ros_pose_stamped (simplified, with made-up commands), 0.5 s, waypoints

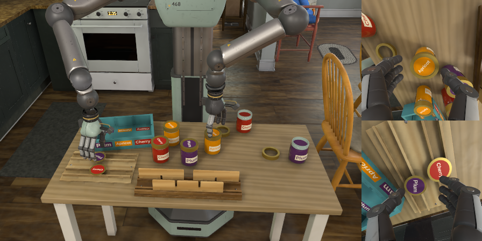R 512 -357 872, 5 -1 -100, 96 -26 5, 74, tips 0 -46 145, 23 45 147, 0 45 147, -23 45 146. L 393 113 922, -4 2 -100, 95 -32 -4, 81, tips 0 50 145, 23 -49 147, 0 -49 147, -23 -49 147. Base. Camera 1536 79 1703, -83 -8 -55, -8 100 -2
right_pose: {position: {x: 0.5124, y: -0.3565, z: 0.8722}, orientation: {x: 0.793, y: 0.608, z: 0.015, w: 0.018}}
right_gripper: {position: 0.0739}
right_thumb: {thumb_x: 0.0000, thumb_y: -0.0463, thumb_z: 0.1450}
right_index: {index_x: 0.0230, index_y: 0.0450, index_z: 0.1466}
right_middle: {middle_x: 0.0000, middle_y: 0.0453, middle_z: 0.1466}
right_ring: {ring_x: -0.0230, ring_y: 0.0448, ring_z: 0.1464}
left_pose: {position: {x: 0.3934, y: 0.1129, z: 0.9219}, orientation: {x: -0.813, y: -0.581, z: 0.012, w: 0.018}}
left_gripper: {position: 0.0814}
left_thumb: {thumb_x: 0.0000, thumb_y: 0.0502, thumb_z: 0.1446}
left_index: {index_x: 0.0230, index_y: -0.0486, index_z: 0.1467}
left_middle: {middle_x: 0.0000, middle_y: -0.0489, middle_z: 0.1467}
left_ring: {ring_x: -0.0230, ring_y: -0.0486, ring_z: 0.1468}
base: {forward: 0.0000, left: 0.0000, turn_left: 0.000}

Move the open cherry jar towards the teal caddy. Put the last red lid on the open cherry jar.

right_pose: {position: {x: 0.5720, y: -0.3391, z: 0.8737}, orientation: {x: 0.793, y: 0.608, z: 0.015, w: 0.018}}
right_gripper: {position: 0.0752}
right_thumb: {thumb_x: 0.0000, thumb_y: -0.0470, thumb_z: 0.1450}
right_index: {index_x: 0.0230, index_y: 0.0457, index_z: 0.1466}
right_middle: {middle_x: 0.0000, middle_y: 0.0460, middle_z: 0.1466}
right_ring: {ring_x: -0.0230, ring_y: 0.0455, ring_z: 0.1463}
left_pose: {position: {x: 0.3116, y: 0.1842, z: 0.9353}, orientation: {x: -0.645, y: -0.764, z: 0.006, w: 0.010}}
left_gripper: {position: 0.0827}
left_thumb: {thumb_x: 0.0000, thumb_y: 0.0506, thumb_z: 0.1445}
left_index: {index_x: 0.0230, index_y: -0.0496, index_z: 0.1467}
left_middle: {middle_x: 0.0000, middle_y: -0.0496, middle_z: 0.1467}
left_ring: {ring_x: -0.0230, ring_y: -0.0487, ring_z: 0.1466}
base: {forward: 0.0002, left: 0.0001, turn_left: 0.000}
